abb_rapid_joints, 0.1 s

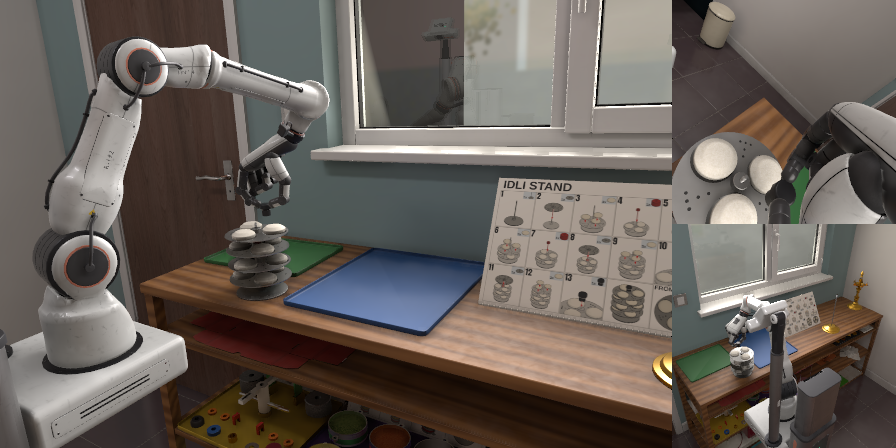R joints 14 19 88 -3 110 -157, 557 -8 1029, 2 0 -100, -21 98 0, 11, tips 25 43 155, 25 87 157, 9 64 89, -14 61 80, -31 60 72. Torso joints 461. Base. Camera -398 -873 1312, 80 55 -25, 55 -83 -6
MoveAbsJ [13.9,19.0,87.8,-2.7,110.1,-156.7], vmax, fine, tool0;
g_MoveTo 11.1;
Set_thumb [24.7,43.0,154.8];
Set_index [25.2,86.6,156.9];
Set_middle [9.3,64.1,89.0];
Set_ring [-14.4,61.5,79.6];
Set_little [-31.1,59.6,71.7];
Set_torso [460.7];
Set_base [0.0,0.0,0.0];

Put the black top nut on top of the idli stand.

MoveAbsJ [12.7,19.2,87.0,-6.7,115.0,-161.5], vmax, fine, tool0;
g_MoveTo 0.0;
Set_thumb [25.6,54.6,150.3];
Set_index [27.0,76.5,152.0];
Set_middle [9.3,64.1,88.9];
Set_ring [-14.7,61.1,79.8];
Set_little [-30.5,59.6,71.7];
Set_base [0.0,0.1,0.0];
